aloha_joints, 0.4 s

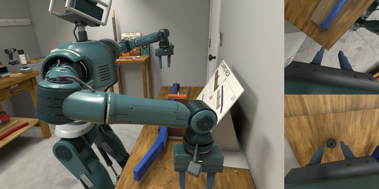R joints 101 64 -113 82 -84 78 -78, 486 -438 925, -1 -1 -100, -100 -7 1, 56. L joints 79 90 -65 109 -85 103 133, 353 458 1048, 1 -1 -100, -92 -39 0, 46. Torso joints 401. Base. Camera 445 -836 1338, -19 92 -35, 98 17 -7
[1.386, 1.566, -1.127, 1.900, -1.479, 1.806, 2.320, 0.41, 1.754, 1.117, -1.972, 1.430, -1.461, 1.362, -1.355, 0.51, 0.401, 0.000, 0.000, 0.000]

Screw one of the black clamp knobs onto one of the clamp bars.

[1.386, 1.567, -1.127, 1.900, -1.479, 1.805, 2.320, 0.41, 1.694, 1.105, -1.979, 1.416, -1.473, 1.296, -1.365, 0.51, 0.401, 0.000, 0.000, 0.000]
